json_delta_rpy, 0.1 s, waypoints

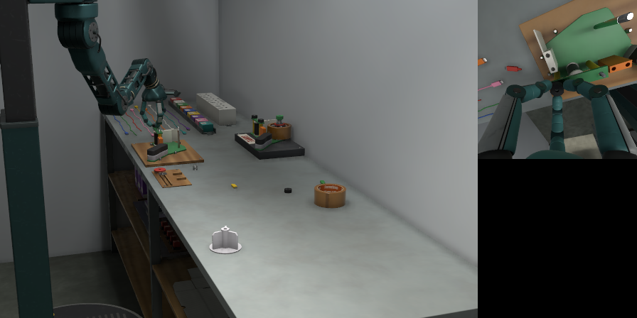R 395 431 899, 0 0 -100, -76 -65 0, 23, tips 0 -19 153, 18 10 152, -17 10 153. Base. Camera -117 -2298 1526, 29 92 -27, 95 -30 0

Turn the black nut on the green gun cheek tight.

{"arm": {"position": {"x": -0.3, "y": 0.0, "z": -0.3}, "rotation": {"roll": -0.1, "pitch": 0.0, "yaw": -0.1}, "grip": 0.04, "thumb": {"thumb_x": 0.0, "thumb_y": 0.0, "thumb_z": -1.0}, "index": {"index_x": -4.0, "index_y": -2.0, "index_z": 0.0}, "middle": {"middle_x": 1.0, "middle_y": 0.0, "middle_z": -1.0}}, "base": {"forward": 0.4, "left": 0.0, "turn_left": 0.0}}
